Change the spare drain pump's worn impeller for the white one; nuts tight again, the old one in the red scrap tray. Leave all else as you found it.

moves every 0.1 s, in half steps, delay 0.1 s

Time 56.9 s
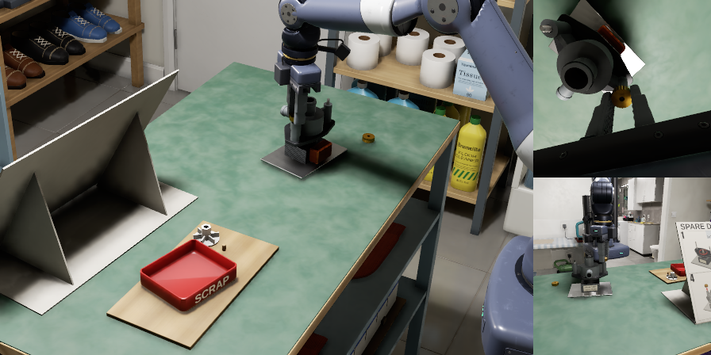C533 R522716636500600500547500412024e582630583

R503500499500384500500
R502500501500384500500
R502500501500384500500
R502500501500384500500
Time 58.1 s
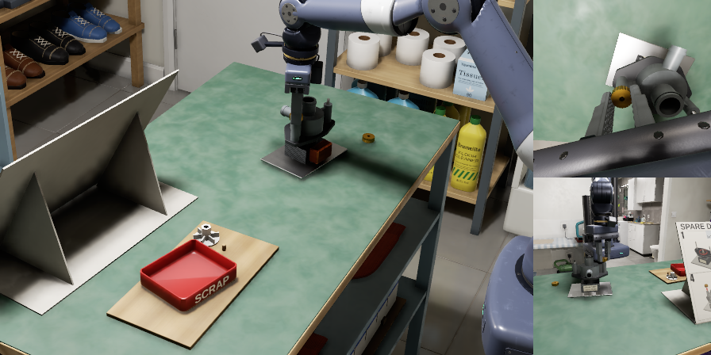C533 R523716636500600500497500600024e582630583

R500500500500384500500
R501500498500382500500
R501500498500382500500
R501500498500382500500
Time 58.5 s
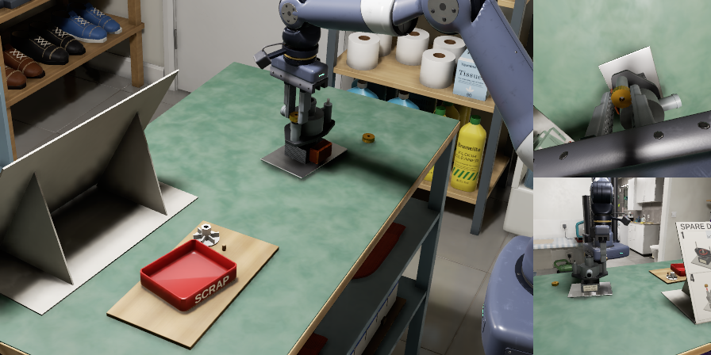C533 R523716636500600500421500561024e582630583

R501500498500380500500
R501500498500382500500
R501500498500388500500
R501500498500416500500
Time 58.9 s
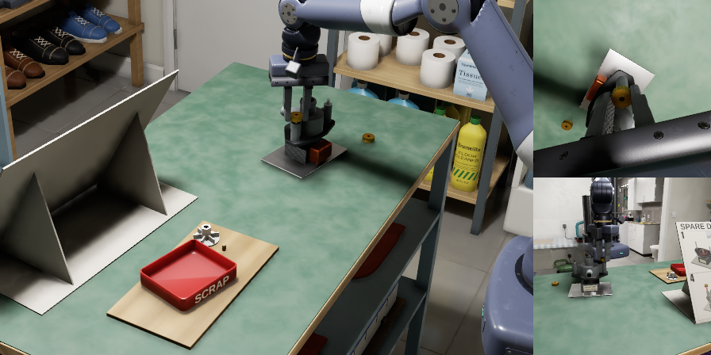C533 R522716636500600500403500477024e582630583

R501500498500450500511
R501500498500476500500
R503500499
hold
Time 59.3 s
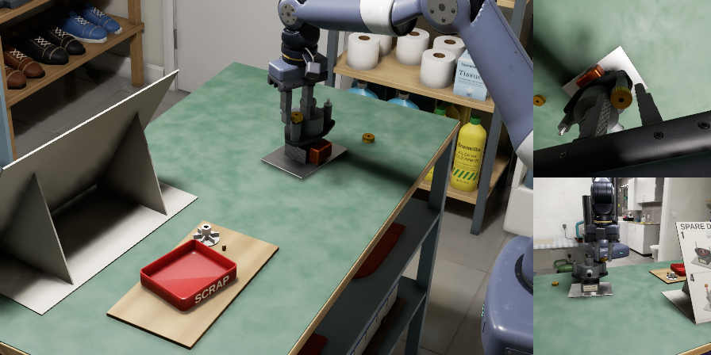C533 R522716636500600500416500446035e582630583

R503498499500508500500
R503498499500546500500
R500498500502588501500
R502498501502604501500
